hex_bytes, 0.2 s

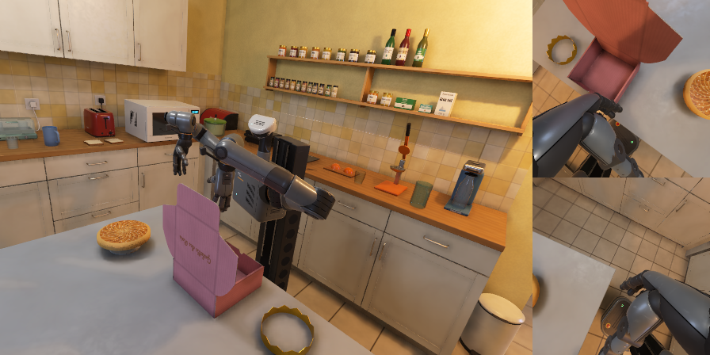R -336 449 1227, 33 76 -56, -48 64 59, 96, tips 17 -13 122, 29 106 123, 6 107 125, -18 107 121. L -147 442 955, -40 71 58, -30 -70 64, 96, tips 17 13 122, 29 -106 123, 6 -107 125, -18 -107 121. Base. Camera 677, 4 34 94, 99 -13 0

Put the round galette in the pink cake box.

800800800800800800000800800800800800800800800800800800800800800800800800800000800800800800800800800800800800800800847803941
